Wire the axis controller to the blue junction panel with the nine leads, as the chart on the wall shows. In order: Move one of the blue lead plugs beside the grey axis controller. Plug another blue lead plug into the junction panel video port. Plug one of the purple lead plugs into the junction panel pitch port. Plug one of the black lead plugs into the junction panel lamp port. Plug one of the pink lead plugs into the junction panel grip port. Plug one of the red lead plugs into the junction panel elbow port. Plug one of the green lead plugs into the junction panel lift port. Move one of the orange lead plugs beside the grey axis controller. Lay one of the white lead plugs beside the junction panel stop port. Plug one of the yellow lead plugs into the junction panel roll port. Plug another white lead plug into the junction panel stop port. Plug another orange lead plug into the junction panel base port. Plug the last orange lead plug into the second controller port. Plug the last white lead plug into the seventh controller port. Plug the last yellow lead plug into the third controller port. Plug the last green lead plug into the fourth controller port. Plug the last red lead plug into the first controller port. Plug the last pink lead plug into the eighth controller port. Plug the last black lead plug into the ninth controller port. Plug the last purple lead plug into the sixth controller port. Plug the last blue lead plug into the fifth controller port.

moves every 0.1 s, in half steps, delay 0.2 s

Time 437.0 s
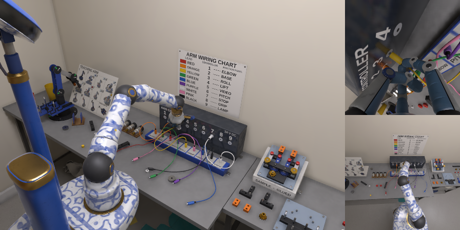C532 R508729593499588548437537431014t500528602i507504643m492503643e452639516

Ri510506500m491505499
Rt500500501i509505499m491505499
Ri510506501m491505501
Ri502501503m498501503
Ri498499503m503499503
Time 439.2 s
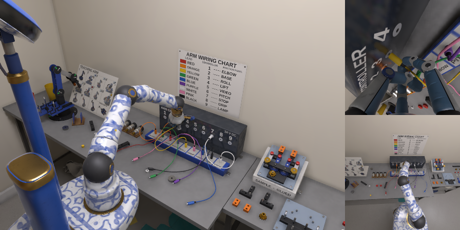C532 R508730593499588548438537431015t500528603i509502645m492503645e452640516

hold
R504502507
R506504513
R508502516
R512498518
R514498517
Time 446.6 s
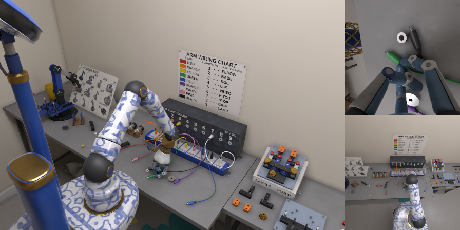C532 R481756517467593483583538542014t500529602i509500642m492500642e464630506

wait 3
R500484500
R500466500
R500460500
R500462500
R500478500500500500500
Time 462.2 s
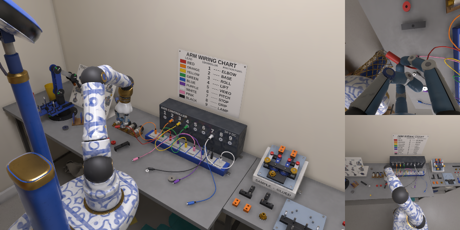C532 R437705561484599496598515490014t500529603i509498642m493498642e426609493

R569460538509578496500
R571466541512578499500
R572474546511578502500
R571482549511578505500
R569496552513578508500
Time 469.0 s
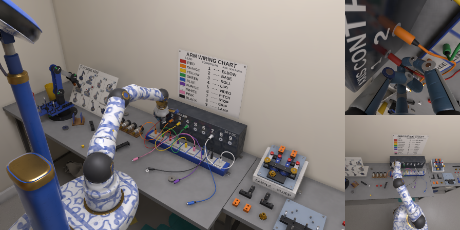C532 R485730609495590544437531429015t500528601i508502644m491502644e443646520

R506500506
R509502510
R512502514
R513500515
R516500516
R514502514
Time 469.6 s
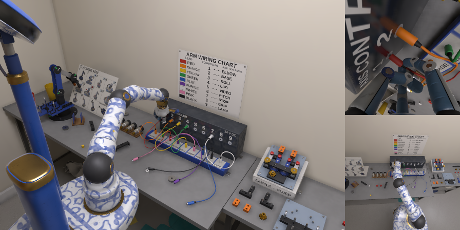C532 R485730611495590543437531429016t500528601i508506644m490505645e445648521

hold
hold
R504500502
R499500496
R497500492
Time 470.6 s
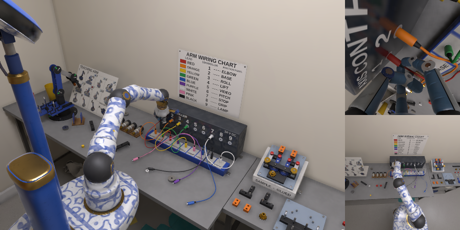C532 R485730610496590544437531429014t500528601i508501643m490501644e444647520

Ri501502499m501501497
Ri510506500m491505499
Ri509506499
Rt500500501i510506500m491505499
Ri503503502m498503502
Rt500500501i498501503m503502503
Rt500500501i495499503m506500503
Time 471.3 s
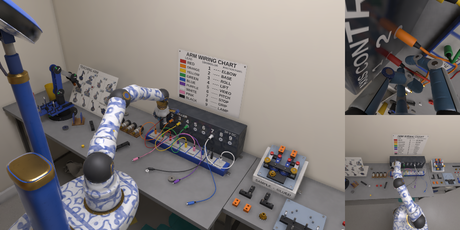C532 R486730610496590544437532429027t500528601i517507642m482506642e444647520

Ri496499502m504500502
hold
Rm501500501
hold
hold
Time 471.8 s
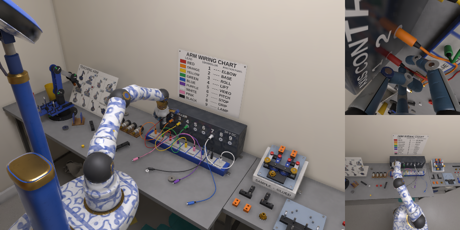C532 R485730610496590544437531429024t500528602i514507646m486508647e444647520

R495474479
R490450456499494498500
R481450440494472492500e475438473
R476464436489448483500
R473480439487432480500
R474492440486424483500
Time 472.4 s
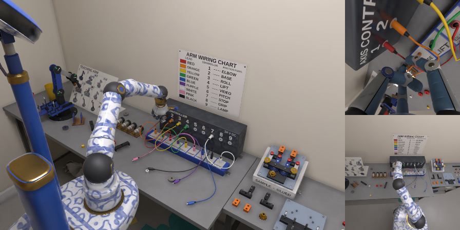C532 R482721598493591540455533417024t500528602i514507646m486508647e439633514

R475498442487422485500
R474504443488420486500
R472508444489420488500
R475510445492420491500
R475514445494418494500e506488491
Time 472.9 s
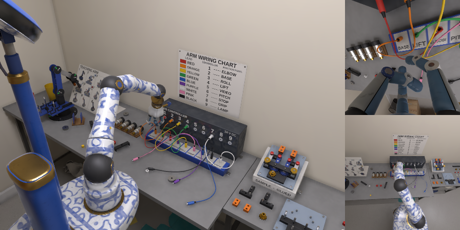C532 R475721584486596525521527406024t500528603i514507646m486508647e439627510

R476518446494418499500e507494496
R475522449496420501500
R475524449498420504500
R477526448499420506500
R476528451501420509500
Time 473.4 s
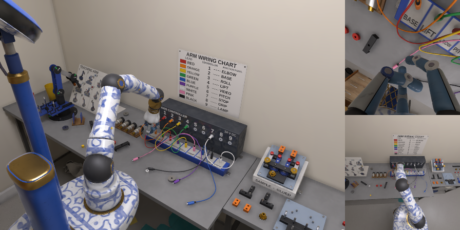C532 R467727567477597505586523454024t500528602i514507646m486508647e442623507

R478532452501420512500
R480536456503422515500
R482548459504426517500
R484560465504434517500
R490564478503458512500
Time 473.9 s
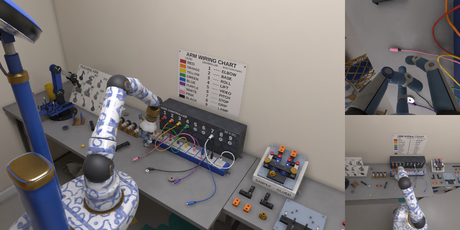C532 R461735555470595489593532519024t500528602i514507646m486508647e447624507

R496558491502482506500
R498534497
R500510500
hold
R502500499
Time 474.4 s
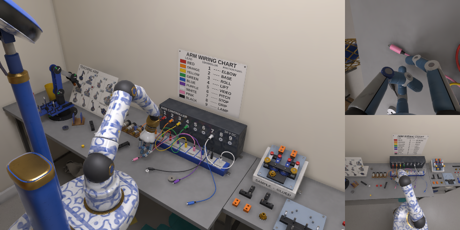C532 R459749550467593482582538543024t500528603i514507646m486508647e452632512

hold
hold
R485506503500488500500
R472514505500476500500
R472522502500476500500
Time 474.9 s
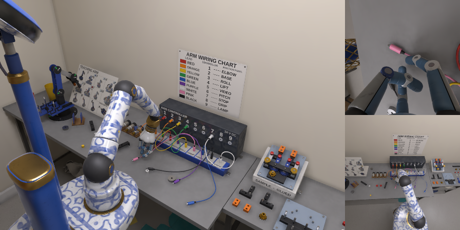C532 R458749550467593481580538546024t500528603i514507646m486508647e451633513

R478526500500484500500
R489526498500492500500
R494522499
R498514497
R498512497500500500500i501504502m500504502
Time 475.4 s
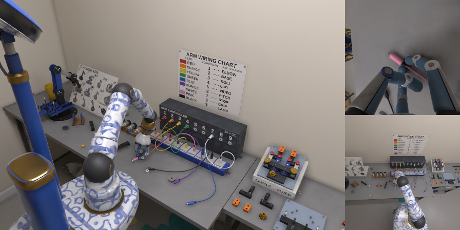C532 R454755551470593477574537556022t500528602i513506645m487505646e449637515

Ri501507504m498507503
Ri502510505m497511505
Ri491502500m509502500
Ri480492487m520493487
Ri481492487
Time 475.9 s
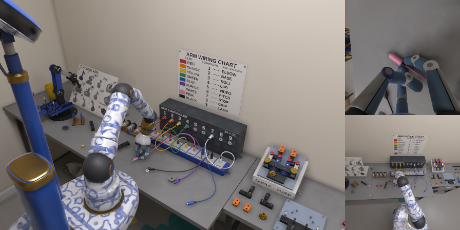C532 R454755551471593478574537557020t500528603i511505646m488505646e449637515

Rt500500499i486495491m514496491
Rt500500498i487501494m513501494
hold
hold
R499502498
hold
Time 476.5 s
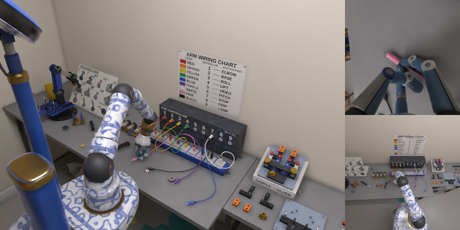C532 R453756550470593477574537557014t500528600i508500643m491500643e449638516

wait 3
R499484498e491490497
R499466498
R500458500
R501462502
R500478500
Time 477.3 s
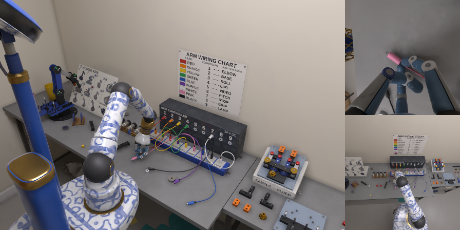C532 R453751550470593477574537556014t500528601i508501643m491502643e447633514

hold
hold
hold
R502468499
R502434496499502498500
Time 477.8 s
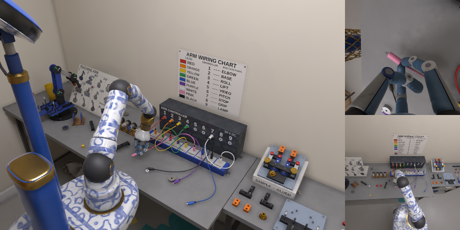C532 R453747550470593477574537556014t500528600i508501643m491502643e447632513

R508412480499510496500
R518406459497520492500
R535412433496536486500
R548422414495552479500
R559436402496562476500
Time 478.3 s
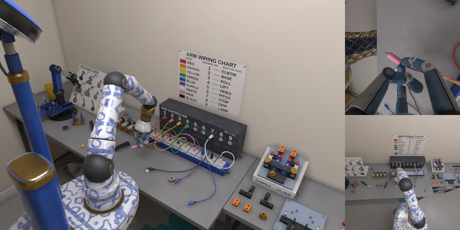C532 R456728544473594480582534547014t500528601i508502643m491502643e445619503

R569452398496568476500
R579466399498572479500
R586476401499572481500
R595480412499572481500
R603478428502574482500
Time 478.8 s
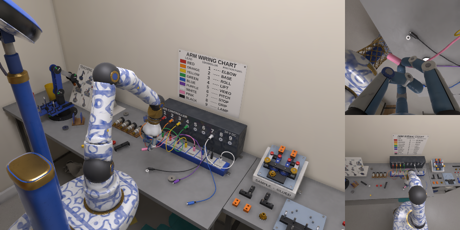C532 R476714517483598493598516488014t500528600i508501643m491502643e443600479

R614470462504574485500e513500494
R620464496505574487500
R616460533508574487500
R608458557511574488500
R603458568515572490500
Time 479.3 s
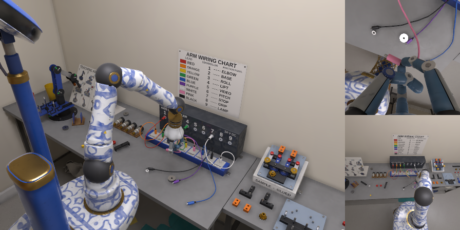C532 R509704509497600507563507422014t500528600i508501643m491503643e448599476

R602458573516572492500
R601468574518572495500
R598486571521570495500
R594516565522566497500
R583544555522562500500
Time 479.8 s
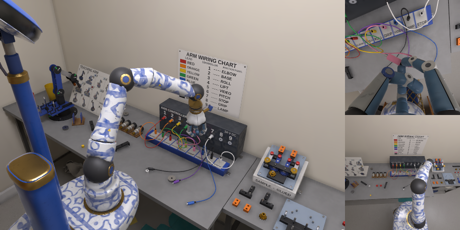C532 R537695529510598519500519402014t500528600i508501643m491503643e458611490

R565568543522556500500
R551584529522550500500
R541588521517538500500
R535586520513528501500
R532574526509518499500
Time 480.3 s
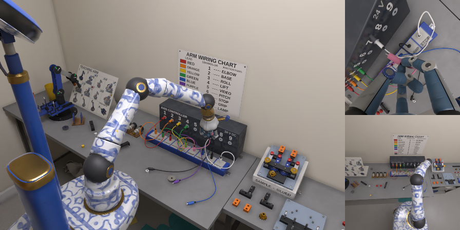C532 R553711539518594528456533416014t500528601i508502643m491503643e468623499

R531558532506510498500e527554523
R527544537
R522534533
R513520520
hold
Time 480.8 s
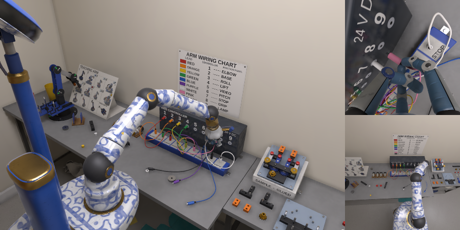C532 R562728548521593530446537424014t500528600i508502643m491503643e477640505

hold
hold
R503502508508510494500
R504502514513518491500
R507498514507514493500
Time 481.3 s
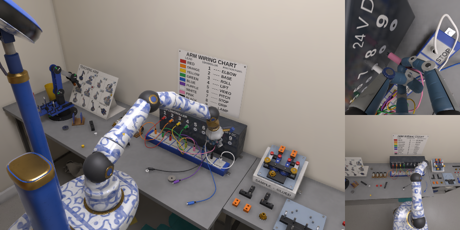C532 R563729549522592531446538425014t500528601i508502643m491503643e478641505

R509498513
R509498513
R511494512t500500502i488498493m513496493
R508496509i488495492
Rm512492492
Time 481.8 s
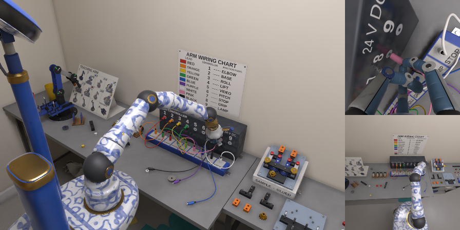C532 R565728553528590533441544432016t500528601i507505644m492507644e476642506

Ri487493492
Rt500500499
hold
R503500501
R501500497
hold
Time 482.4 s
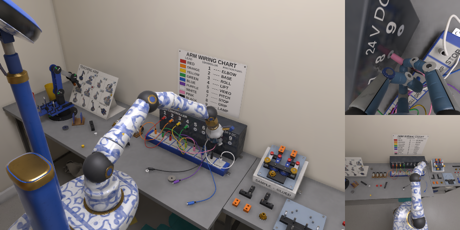C532 R565728553528590533442544432015t500528601i507505644m492506644e476641506

hold
hold
Rt500500501i511506501m491505499
Ri509505499
Ri509505499m491505499
R499500498t500500499i505503502m495503502
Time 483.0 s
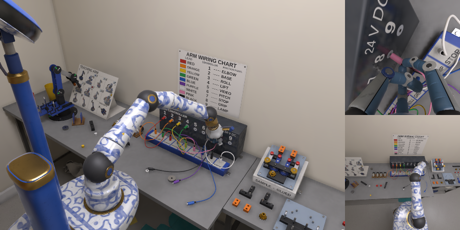C532 R565728553529590533442544432022t500528602i512507643m487507642e476641506

Rt500500498i501501503m501500503
Rt500500499i498499503m503498503
Rm504498502
Rt500500501i498499501
Rt500500501
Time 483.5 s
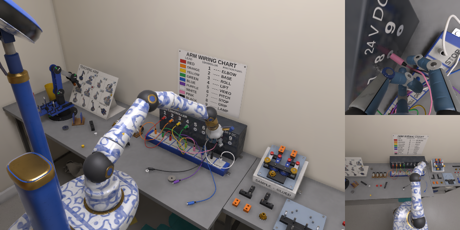C532 R565728553529590533442544432025t500528601i514508646m485509646e476641506

Rt500500501
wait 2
R501502502
R502504503
R501504502
hold
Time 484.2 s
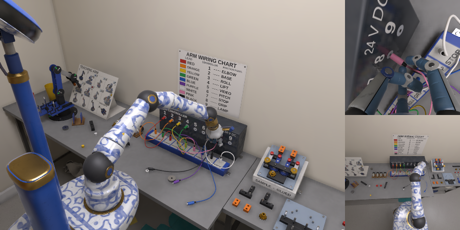C532 R565729553529590533442544432024t500528602i514508646m487508646e476641506

hold
hold
Ri492495499m510494498
Ri484491492m515491492
Rm517490490
Ri481491487m518490487
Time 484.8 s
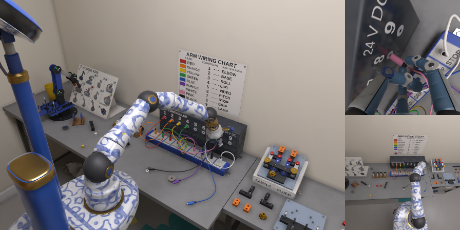C532 R565729553529590533442544432019t500528602i511506646m490506646e477642506

Ri480493487m519491487
Rm519493487
Rt500500499i480495488
hold
hold
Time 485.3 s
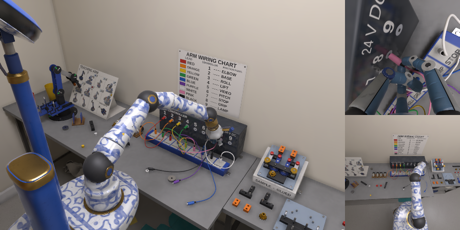C532 R565729553528590533442544432015t500528601i509502644m492502644e477642506

hold
R506504508
R506506513
R510504518
R512502518
R513500520
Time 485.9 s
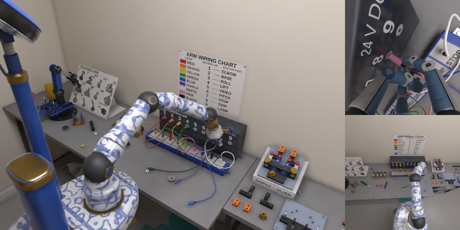C532 R565730553528590533441543432016t500528601i509503645m492504644e477643507

R511500517
R511500517
R509500513
R503502505
R497504499t500500501
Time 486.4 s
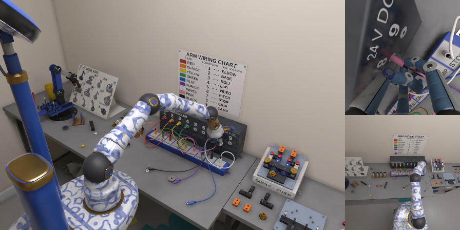C532 R566730555528590533441543431019t500528601i509507645m492508644e478645507

R496502498
R498500497i480493488m519492488
R499500498i480496488m519494488
hold
hold
